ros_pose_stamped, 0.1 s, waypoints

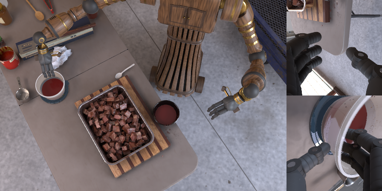R 543 -719 941, 50 22 -84, 74 39 54, 12, tips 0 -16 144, 23 20 146, 0 14 146, -23 16 145. L 598 262 1071, 43 -59 -68, -44 52 -73, 40, tips 0 29 145, 23 -29 146, 0 -28 147, -23 -28 147. Camera 1275 69 2868, -35 -10 -93, -25 97 -1
right_pose: {position: {x: 0.5432, y: -0.7193, z: 0.9412}, orientation: {x: 0.501, y: 0.818, z: 0.232, w: 0.164}}
right_gripper: {position: 0.0120}
right_thumb: {thumb_x: 0.0000, thumb_y: -0.0157, thumb_z: 0.1437}
right_index: {index_x: 0.0230, index_y: 0.0199, index_z: 0.1459}
right_middle: {middle_x: 0.0000, middle_y: 0.0140, middle_z: 0.1458}
right_ring: {ring_x: -0.0230, ring_y: 0.0164, ring_z: 0.1452}
left_pose: {position: {x: 0.5981, y: 0.2621, z: 1.0711}, orientation: {x: -0.306, y: 0.865, z: -0.381, w: 0.116}}
left_gripper: {position: 0.0396}
left_thumb: {thumb_x: 0.0000, thumb_y: 0.0289, thumb_z: 0.1449}
left_index: {index_x: 0.0230, index_y: -0.0287, index_z: 0.1462}
left_middle: {middle_x: 0.0000, middle_y: -0.0284, middle_z: 0.1469}
left_ring: {ring_x: -0.0230, ring_y: -0.0279, ring_z: 0.1468}

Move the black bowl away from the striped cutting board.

right_pose: {position: {x: 0.5433, y: -0.7191, z: 0.9413}, orientation: {x: 0.501, y: 0.816, z: 0.239, w: 0.165}}
right_gripper: {position: 0.0428}
right_thumb: {thumb_x: 0.0000, thumb_y: -0.0317, thumb_z: 0.1448}
right_index: {index_x: 0.0230, index_y: 0.0302, index_z: 0.1464}
right_middle: {middle_x: 0.0000, middle_y: 0.0287, middle_z: 0.1461}
right_ring: {ring_x: -0.0230, ring_y: 0.0299, ring_z: 0.1461}
left_pose: {position: {x: 0.5981, y: 0.2622, z: 1.0706}, orientation: {x: -0.305, y: 0.865, z: -0.382, w: 0.116}}
left_gripper: {position: 0.0402}
left_thumb: {thumb_x: 0.0000, thumb_y: 0.0301, thumb_z: 0.1449}
left_middle: {middle_x: 0.0000, middle_y: -0.0283, middle_z: 0.1460}
left_ring: {ring_x: -0.0230, ring_y: -0.0281, ring_z: 0.1469}
